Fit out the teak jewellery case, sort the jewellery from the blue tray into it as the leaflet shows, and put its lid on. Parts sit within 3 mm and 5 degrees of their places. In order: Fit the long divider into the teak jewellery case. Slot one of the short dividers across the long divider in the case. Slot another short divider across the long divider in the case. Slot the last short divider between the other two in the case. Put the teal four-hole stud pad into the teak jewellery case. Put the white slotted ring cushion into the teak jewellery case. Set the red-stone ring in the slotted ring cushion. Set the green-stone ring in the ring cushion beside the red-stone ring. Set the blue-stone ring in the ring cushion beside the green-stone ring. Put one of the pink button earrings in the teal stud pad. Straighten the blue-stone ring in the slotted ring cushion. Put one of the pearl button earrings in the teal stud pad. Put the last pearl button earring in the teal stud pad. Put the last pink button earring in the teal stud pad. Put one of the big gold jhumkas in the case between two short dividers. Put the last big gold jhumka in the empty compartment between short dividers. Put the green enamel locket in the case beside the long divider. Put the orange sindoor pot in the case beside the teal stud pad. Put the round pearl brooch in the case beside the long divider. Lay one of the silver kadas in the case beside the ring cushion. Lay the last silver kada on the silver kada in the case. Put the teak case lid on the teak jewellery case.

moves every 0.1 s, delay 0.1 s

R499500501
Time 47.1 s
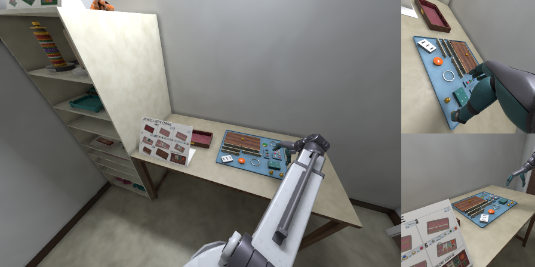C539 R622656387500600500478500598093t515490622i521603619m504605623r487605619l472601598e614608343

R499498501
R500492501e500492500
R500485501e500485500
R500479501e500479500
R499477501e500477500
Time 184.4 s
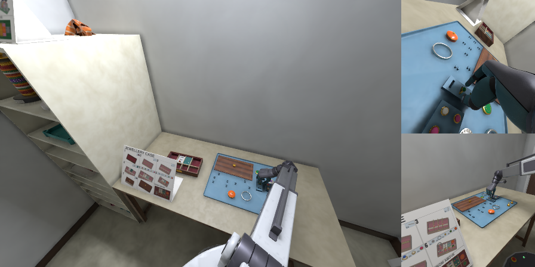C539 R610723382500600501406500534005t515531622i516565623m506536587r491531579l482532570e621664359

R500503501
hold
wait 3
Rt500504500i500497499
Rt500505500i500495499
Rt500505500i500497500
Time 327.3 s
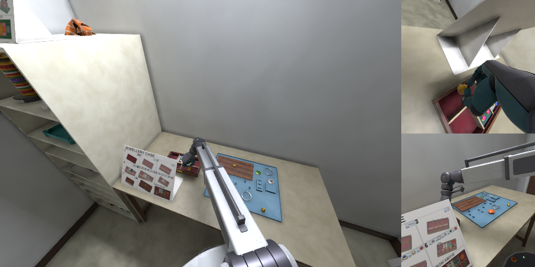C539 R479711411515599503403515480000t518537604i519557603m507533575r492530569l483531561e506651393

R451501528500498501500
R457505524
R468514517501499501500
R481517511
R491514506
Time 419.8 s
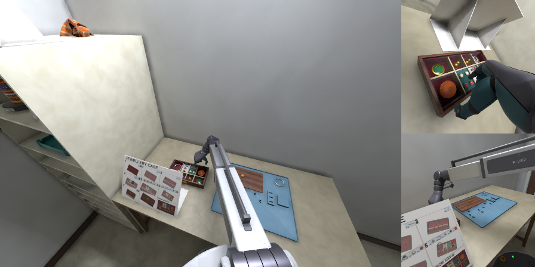C539 R500712413508600502403508475045t515504622i516591622m506536586r492531578l482532570e524653399

R555500493500509500500t500496500i500504499m500500501
R555500492499509501500
R554500492499509501500
R555500493500510500500
R555500493500510499500
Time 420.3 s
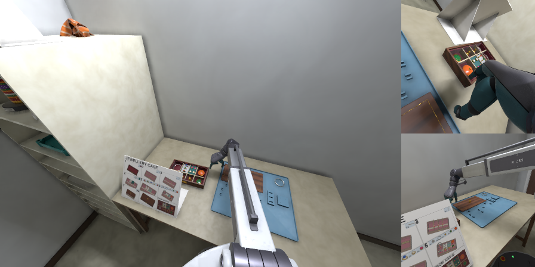C539 R532712408505600500400505494048t515502622i515593622m506536587r492531578l482533571e551654390

R555501492500509500500
R554501492500509500500
R554500493499509500500
R554500493499509500500
R555500493500509500500
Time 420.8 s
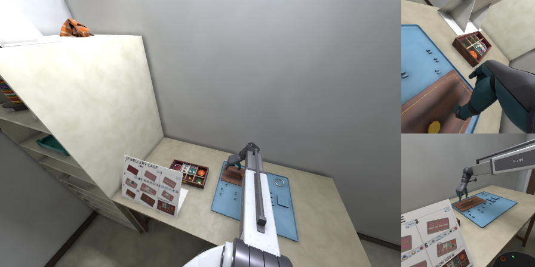C539 R559712404504600500401504510048t515501622i515593622m506536587r492531578l482533571e576654382

R554500493500510500500
R554500493500510500500
R555500492500509500500
R555500492500509500500
R554500493500509500500
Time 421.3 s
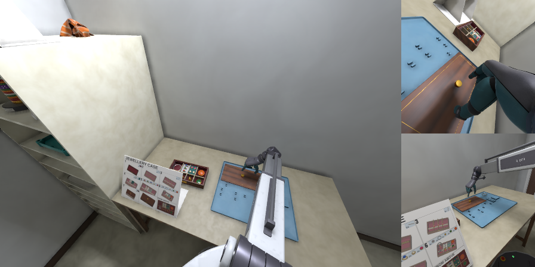C539 R591712399502600499404502529048t515501622i515593622m506536587r492531578l482533571e602654375

R554500493500509500500
R554500493500509500500
R553500493500510500500
R554500492500510500500
R554500492500509500500
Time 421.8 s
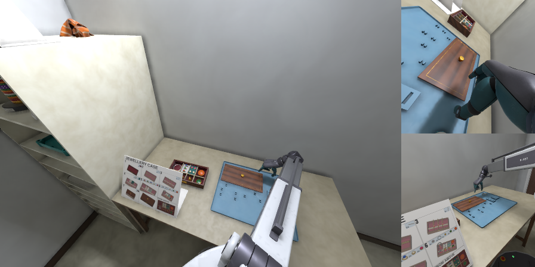C539 R618712395501600499410501544048t515501622i515593622m506536587r492531578l482533571e628655368

R554502493500509500500
R551504493500509500500
R540511495500507499500
R527518497500505499500
R515516499500503499500
